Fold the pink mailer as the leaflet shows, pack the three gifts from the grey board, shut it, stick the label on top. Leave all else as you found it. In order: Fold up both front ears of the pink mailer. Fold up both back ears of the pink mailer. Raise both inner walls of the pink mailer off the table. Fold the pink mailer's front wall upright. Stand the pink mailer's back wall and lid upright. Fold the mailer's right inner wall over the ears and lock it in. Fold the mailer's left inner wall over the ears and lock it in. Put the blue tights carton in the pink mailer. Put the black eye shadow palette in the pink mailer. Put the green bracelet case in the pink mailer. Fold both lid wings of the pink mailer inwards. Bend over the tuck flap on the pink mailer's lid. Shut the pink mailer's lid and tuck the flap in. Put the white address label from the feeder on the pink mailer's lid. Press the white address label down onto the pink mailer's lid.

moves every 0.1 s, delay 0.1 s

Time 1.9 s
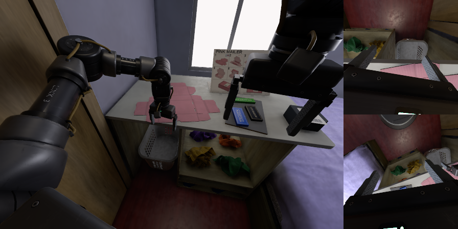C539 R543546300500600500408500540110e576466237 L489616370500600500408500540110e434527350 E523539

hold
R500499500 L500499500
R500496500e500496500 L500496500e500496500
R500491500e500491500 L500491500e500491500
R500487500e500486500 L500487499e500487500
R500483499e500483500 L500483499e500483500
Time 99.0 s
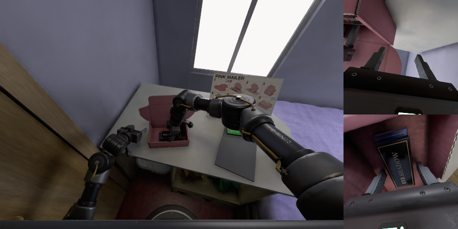C548 R498673359479598499505500400073e555581325 L453653360523556580404500528072e419644246 E500549

hold
R500479500
R501459500e513473509
R506448501500501501500
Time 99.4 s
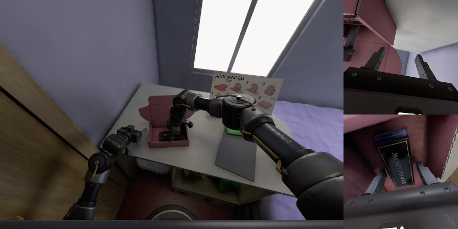C548 R498671359479598499505500400073e556580325 L453653360523556579404500528072e419644246 E500549

R514453499500502501500
R529469499500503501500
R543488499500503500497
R552500500500503500500
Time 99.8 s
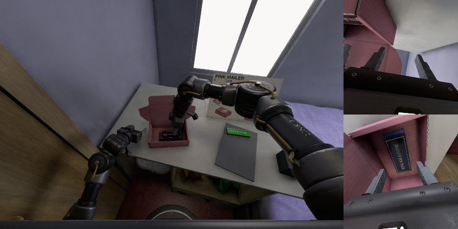C548 R503653359478598500503501400073e567569328 L453653360523556580404500528072e419644246 E500549

R554504500500503501497
R554504501500503501497
R553505501500502500500
R552504502500502499500e538497489
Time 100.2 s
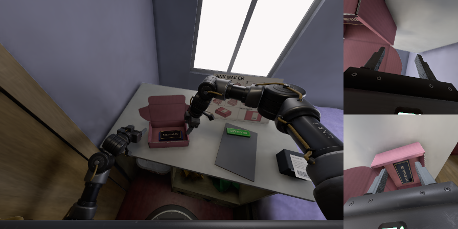C548 R524654359478597501499501400067e587570325 L453653360523556579404500528072e418644246 E500549

R553505502500503499500e537495488
R552504504500503500500
R554504504499503500500
R553503504499503500500
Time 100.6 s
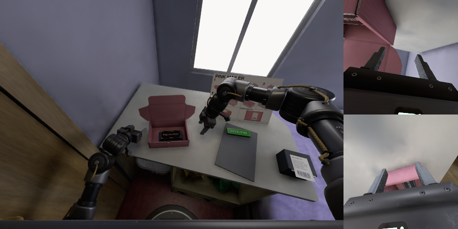C548 R545656360478598502495501400067e602569320 L453653360523556579404500528072e419644246 E500549

R553503504499503499500
R553503504500503499500
R553503504500503499500
R552502504500503499500
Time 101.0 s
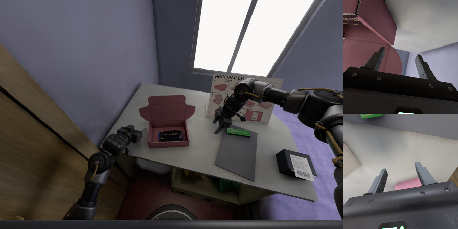C548 R566657362479598502491500400067e613568314 L453653360523556579404500528072e418644246 E500549

R553502504499502499500
R553502504499502499500
R552501504500503499500e514494490
R546501504500503500500e510494493
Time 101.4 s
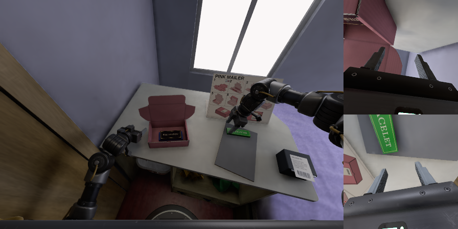C548 R587658363480598502488499401067e621567309 L453653360523556580404500528072e418644246 E500549

R540500503500503500500
R530501502500503500500
R521501501501503500500
R512500500
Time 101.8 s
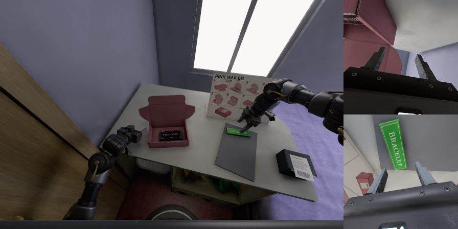C548 R603658364480598503484499401067e624566307 L453653360523556580404500528072e418644246 E500549

R505500500
hold
R499500500
hold
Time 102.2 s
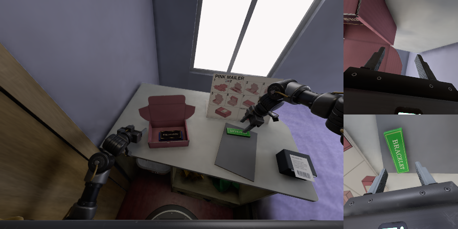C548 R606658364480598504482500402067e625566306 L453653360523556580404500528072e418644246 E500549

R499511501500500500497
R499531502500500500497
R499543502500500500497
R500538502500500500500
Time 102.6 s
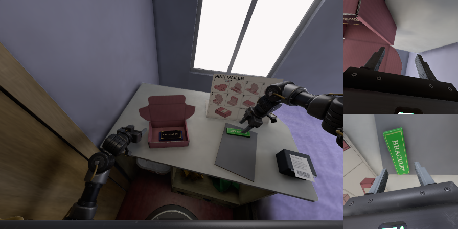C548 R606663365480598504482500402064e623569307 L453653360523556580404500528072e419644246 E500549

R500525501500500500496
R500514500
R499506500
hold
